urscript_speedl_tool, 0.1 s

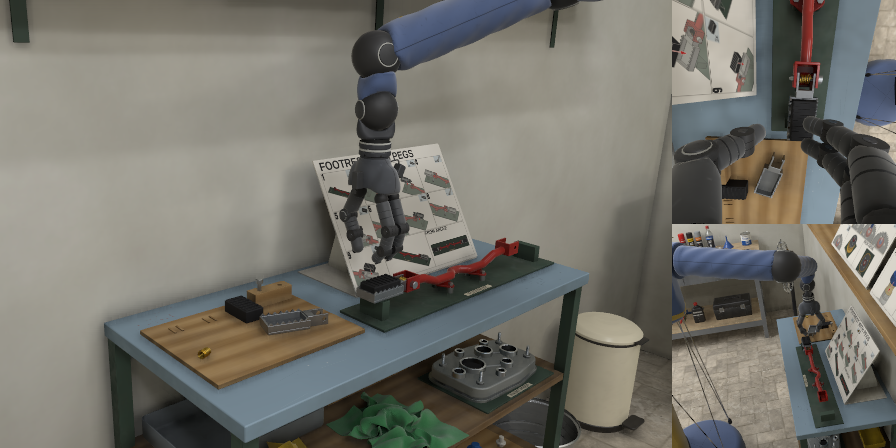R 79 406 1241, 1 100 -1, 67 -1 -74, 46, tips 0 -35 177, 15 33 178, -15 33 178. Camera 1370, 1 28 96, 100 -3 0

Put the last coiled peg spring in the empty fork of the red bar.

speedl(in_tool([0.000, 0.000, 0.000, 0.00, 0.00, 0.00]), a=5)
rq_move(170)
set_thumb([0.000, -0.044, 0.015])
set_index([0.000, 0.044, 0.011])
set_middle([0.000, 0.032, 0.006])
